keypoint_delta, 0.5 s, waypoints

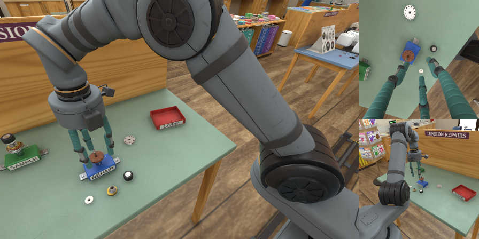R -208 410 313, -1 100 -1, 95 1 30, 58. Base. Camera 1400, 5 65 76, 100 -7 0

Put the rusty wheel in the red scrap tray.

R473538535499501501499501501 B500500500
